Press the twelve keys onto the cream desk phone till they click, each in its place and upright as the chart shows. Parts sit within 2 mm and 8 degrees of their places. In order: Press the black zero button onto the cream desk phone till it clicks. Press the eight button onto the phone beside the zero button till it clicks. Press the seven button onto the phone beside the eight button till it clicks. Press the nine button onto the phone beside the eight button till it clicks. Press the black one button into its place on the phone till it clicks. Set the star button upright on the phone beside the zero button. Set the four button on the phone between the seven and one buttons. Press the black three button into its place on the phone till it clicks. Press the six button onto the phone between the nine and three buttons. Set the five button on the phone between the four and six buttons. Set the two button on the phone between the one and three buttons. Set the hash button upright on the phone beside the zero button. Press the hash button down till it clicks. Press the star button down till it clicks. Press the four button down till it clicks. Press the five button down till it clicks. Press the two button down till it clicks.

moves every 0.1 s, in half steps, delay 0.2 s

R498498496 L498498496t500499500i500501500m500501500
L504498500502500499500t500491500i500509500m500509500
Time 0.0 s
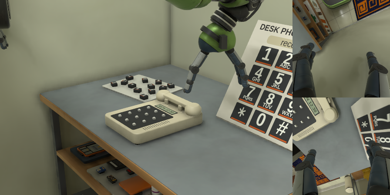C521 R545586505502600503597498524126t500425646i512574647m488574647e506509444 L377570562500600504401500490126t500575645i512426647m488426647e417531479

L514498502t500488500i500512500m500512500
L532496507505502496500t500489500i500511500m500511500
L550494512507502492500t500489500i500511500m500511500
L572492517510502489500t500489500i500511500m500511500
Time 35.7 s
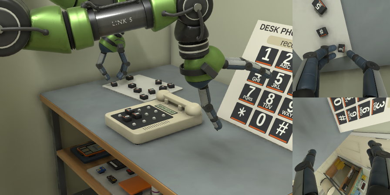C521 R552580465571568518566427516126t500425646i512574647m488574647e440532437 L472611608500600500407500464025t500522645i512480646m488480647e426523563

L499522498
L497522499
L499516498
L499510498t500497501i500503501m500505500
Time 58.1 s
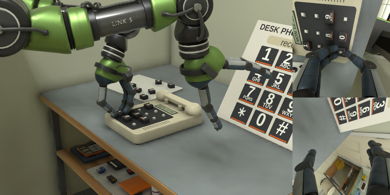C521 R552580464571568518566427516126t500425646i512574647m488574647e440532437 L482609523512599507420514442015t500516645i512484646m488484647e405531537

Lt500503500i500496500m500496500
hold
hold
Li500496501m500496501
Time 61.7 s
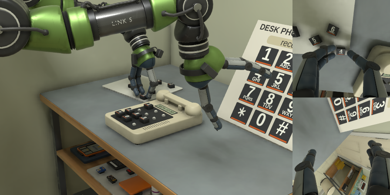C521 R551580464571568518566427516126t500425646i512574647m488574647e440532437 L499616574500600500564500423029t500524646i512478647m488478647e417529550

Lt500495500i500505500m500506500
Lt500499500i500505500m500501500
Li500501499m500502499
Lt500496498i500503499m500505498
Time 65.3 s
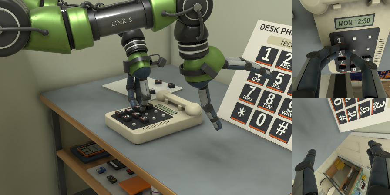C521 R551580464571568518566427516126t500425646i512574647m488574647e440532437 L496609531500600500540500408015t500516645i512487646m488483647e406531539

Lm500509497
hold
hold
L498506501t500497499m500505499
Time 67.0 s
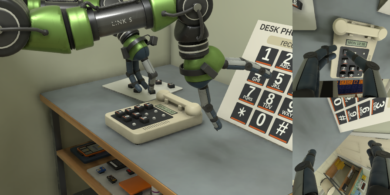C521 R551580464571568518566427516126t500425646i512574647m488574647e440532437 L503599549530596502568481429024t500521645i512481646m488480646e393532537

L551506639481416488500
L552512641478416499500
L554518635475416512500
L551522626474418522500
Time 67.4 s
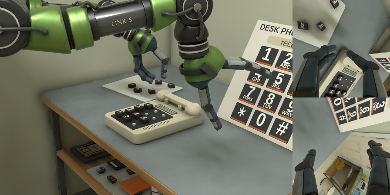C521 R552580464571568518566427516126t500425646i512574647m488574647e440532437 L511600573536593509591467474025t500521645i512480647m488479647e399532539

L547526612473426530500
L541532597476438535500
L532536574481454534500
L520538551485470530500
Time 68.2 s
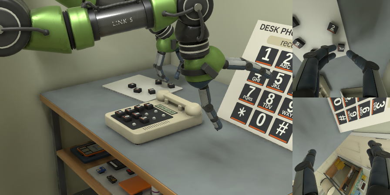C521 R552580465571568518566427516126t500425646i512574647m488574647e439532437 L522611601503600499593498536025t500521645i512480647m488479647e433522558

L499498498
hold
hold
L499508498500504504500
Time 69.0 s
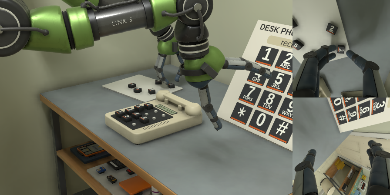C521 R552580465571568518566427516126t500425646i512574647m488574647e439532437 L522614601500600500594500533025t500521645i512480647m488479647e436520559

L496512498t500496500i500505500m500505500
Lt500495500m500506500
Lt500495500i500505500m500506500
Lt500495500i500506500m500506500
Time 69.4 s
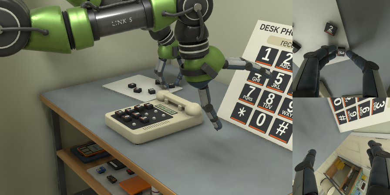C521 R552580465571568518566427516126t500425646i512574647m488574647e439532437 L522617600500600500594500533019t500519646i512482647m488482647e437519560

Lt500499500i500501500m500502500
Lt500496498i500503498m500504498
Lt500493497i500505497m500506497
Lt500490496i500507497m500507497
L498496501t500491497
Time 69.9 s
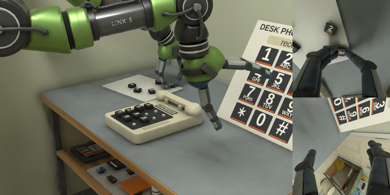C521 R551580464571568518566427516126t500425646i512574647m488574647e439532437 L522617600500600500594500533016t500518646i512484647m488484648e437519560

L498490501
L497482499
L498474497502504496500
L496470493505508493500
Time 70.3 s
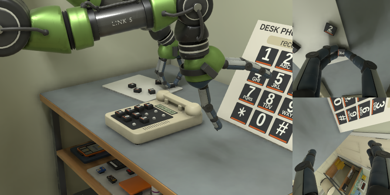C521 R552580465571568518566427516126t500425646i512574647m488574647e439532437 L522616601500600500594500533015t500516645i512485646m488485647e437519559

L495470487508516486500
L493470483512526481500
L492470479516536476500
L492472475519546473500
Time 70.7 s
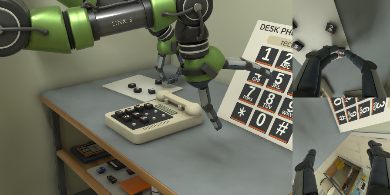C521 R552580465571568518566427516126t500425646i512574647m488574647e439532437 L522612600504600502596495529015t500516645i512485646m488485647e432523557

L492474470523556472500
L490476467528566472500
L489478462536574474500
L490478459543582475500
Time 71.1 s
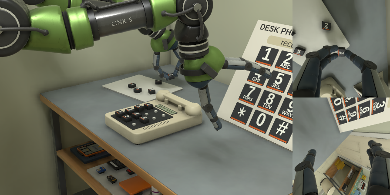C521 R551580464571568518566427516126t500425646i512574647m488574647e440532437 L521606595523597511597477496015t500516645i512485646m488485647e417528550

L491480457550590478500
L492480454556598481500
L491484449565604485500
L490484448572606488500
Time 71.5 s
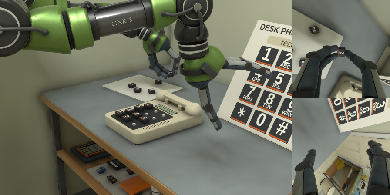C521 R551580464571568518566427516126t500425646i512574647m488574647e440532437 L520602588544588519577474442015t500516645i512485646m488485647e410530546

L488488444578606494500
L489488442581602496500
L491488441585600499500
L488490440585596503500
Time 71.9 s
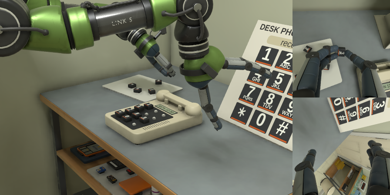C521 R552580465571568518566427516126t500425646i512574647m488574647e440532437 L519600578563575521523508403015t500516645i512485646m488485647e407531544

L488490440587594507500
L490492439587592509500
L490492439588592511500
L492492440587590514500
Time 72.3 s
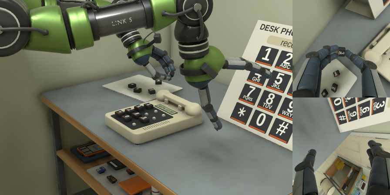C521 R552580464571568518566427516126t500425646i512574647m488574647e440532437 L517598567573566518467557425015t500516645i512485646m488485647e403531541

L490494439586590517500
L490496439586590519500
L491496441585590522500
L493496441583592523500
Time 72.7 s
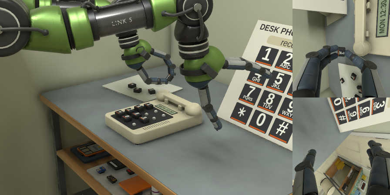C521 R552580464571568518566427516126t500425646i512574647m488574647e440532437 L516597556575565510435576492015t500516645i512485646m488485647e401532539

L493496441581596524500
L493500444579598528500
L492500447576602530500
L492502447571604530500
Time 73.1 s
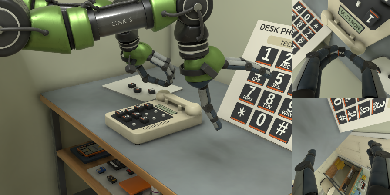C521 R552580464571568518566427516126t500425646i512574647m488574647e440532437 L515597545568573503443551564015t500516645i512485646m488485647e402532537

L493502448565604532500
L494504450558602531500
L496506454550596533500
L496506458541590534500
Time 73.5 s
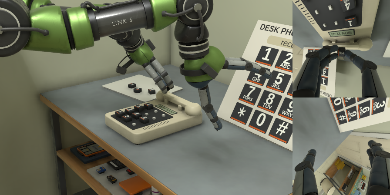C521 R552580464571568518566427516126t500425646i512574647m488574647e440532437 L514597535552585498493507600015t500516645i512485646m488485647e403531536

L498506462532582535500
L496508465525574534500
L495512468519566533500
L497512472515558533500
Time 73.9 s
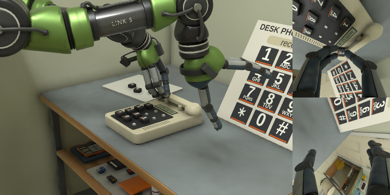C521 R552580464571568518566427516126t500425646i512574647m488574647e440532437 L513599528530595497547488587015t500516645i512485646m488485647e407531535

L497512476511546531500
L499512482506536526500
L497516488503526521500
L498516492502516515500
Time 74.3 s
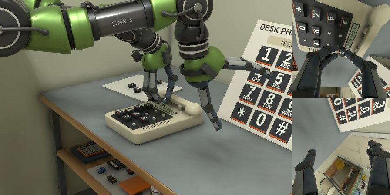C521 R552580464571568518566427516126t500425646i512574647m488574647e440532437 L513602523510600499576493565015t500516645i512485646m488485647e413530533

L497514495502508511500
L499508498
hold
L498502501
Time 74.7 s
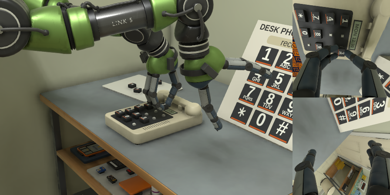C521 R552580464571568518566427516126t500425646i512574647m488574647e440532437 L513605521500600500582500557015t500516645i512485646m488485647e417529532

hold
hold
hold
L497508499499502498500
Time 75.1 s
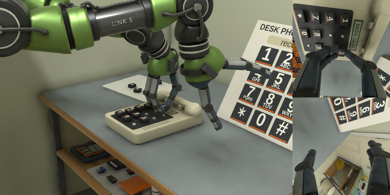C521 R552580464571568518566427516126t500425646i512574647m488574647e440532437 L513605521499600500582501557015t500516645i512485646m488485647e417529532

L497516499
L496520500502502499500
L498516501m500508497
L498514501
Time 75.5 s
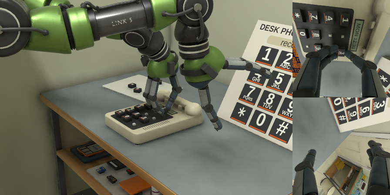C521 R552580464571568518566427516126t500425646i512574647m488574647e440532437 L513608521500600500582500557015t500516645i512485646m488485647e417529532

L497514499
L497514499
L497514499
hold
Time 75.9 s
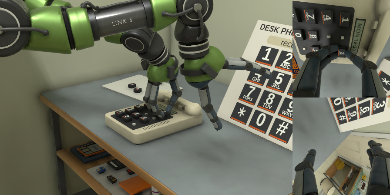C521 R552580464571568518566427516126t500425646i512574647m488574647e440532437 L513610521500600500583500556014t500516645i512485646m488485646e418529532

hold
hold
L496516500
L496520500
hold
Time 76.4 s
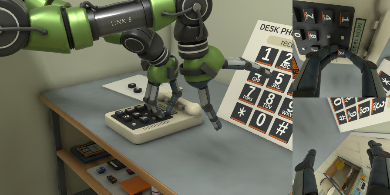C521 R551580464571568518566427516126t500425646i512574647m488574647e440532437 L513610521501600500583499556014t500516645i512485646m488485646e418529532

hold
hold
hold
L496510500t500496499i500503499m500504499
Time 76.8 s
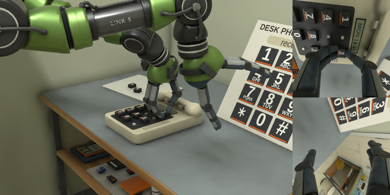C521 R551579464571568518566427516126t500425646i512574647m488574647e440532437 L513610521501600501583499556014t500516645i512484646m488485646e418529532

L496500500t500501500i500501500m500501500
L496494500t500502500i500498500m500498500
L496490500t500503500i500497500m500497500
L497482499
L497472502499500498500t500499500i500500499m500500499
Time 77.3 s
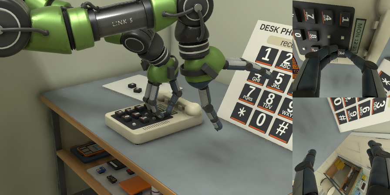C521 R552580464571568518566427516126t500425646i512574647m488574647e440532437 L513609521500600500583500556018t500518645i512483646m488483646e418529532

L495456515496494486500t500504500i500497500m500496500
L491442533494484471500i500496501
L485442562493466456500i500496501m500496501
L482450587489452446500
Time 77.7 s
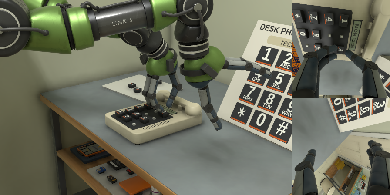C521 R552580464571568518566427516126t500425646i512574647m488574647e440532437 L512603523508600499580494559024t500521645i512480646m488480646e412530534

L479466614486436445500
L480480632485426451500t500501500m500499500
L483494645484418465500
L483504649484418484500
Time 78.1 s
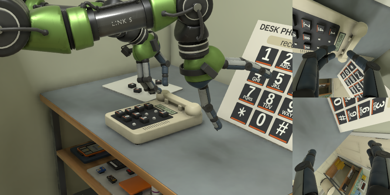C521 R551579464571568518566427516126t500425646i512574647m488574647e440532437 L510595541539592500550479584028t500523645i512478646m488478646e395532538

L486516650481416507500
L488526646478418527500
L492538632474424543500
L493548615475434552500
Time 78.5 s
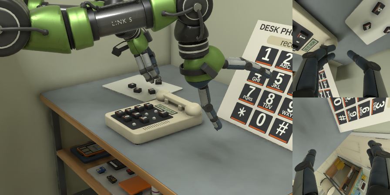C521 R552580464571568518566427516126t500425646i512574647m488574647e440532437 L507598568537592509502489599029t500523645i512478646m488478646e401532538

L496558588478450553500
L497560562482466545500
L496544533489482529500
L495522512
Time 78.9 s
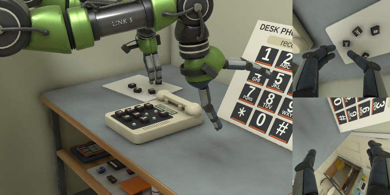C521 R552580465571568518566427516126t500425646i512574647m488574647e440532437 L506608585506600502470500596029t500523645i512478646m488478646e428526546

L494506501
L496500500500498500500
hold
hold
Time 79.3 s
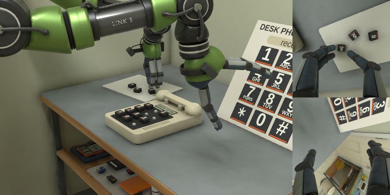C521 R551580464571568518566427516126t500425646i512574647m488574647e439532437 L505611587500600500467500594029t500523645i512478646m488478646e433523548

hold
hold
hold
L497508499
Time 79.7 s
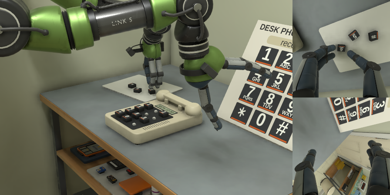C521 R552580465571568518566427516126t500425646i512574647m488574647e440532437 L505611587500600500467500594029t500523645i512478646m488478646e434523549

L497518499
L497522499
L497522499
L497516499
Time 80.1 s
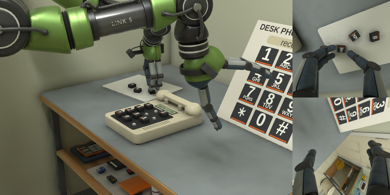C521 R551580464571568518566427516126t500425646i512574647m488574647e439532437 L505614587500600500467500594029t500523645i512478646m488478646e435522549

L499510498t500497500i500504500m500504500
L500504500i500505500
Lt500496500m500504500
Lt500496500i500505500m500504500
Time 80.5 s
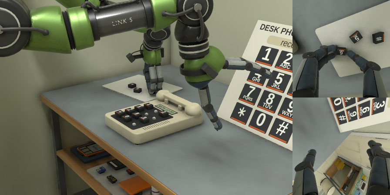C521 R552580464571568518566427516126t500425646i512574647m488574647e440532437 L505617587500600500467500594025t500522645i512480647m488480646e436522549

Li500505500m500504500
Lt500501500i500501500m500504500
Li500499499m500502500
Lt500497499i500503499
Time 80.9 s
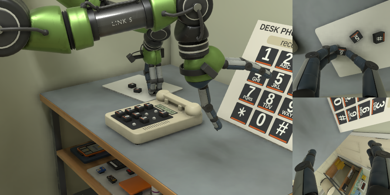C521 R551580464571568518566427516126t500425646i512574647m488574647e439532437 L505617587500600500467500594020t500520645i512483647m488483647e437522549

Lt500492498i500506498m500503499
hold
L497498499
L497492499t500495499
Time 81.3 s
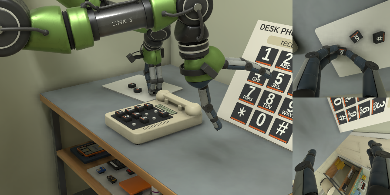C521 R552580464571568518566427516126t500425646i512574647m488574647e439532437 L505617587500600500467500594018t500519645i512484646m488484647e437522549

L496482498m500504498
L497466488505500488500
L495454473510498473500i500506498
L492450447514496457500t500494498
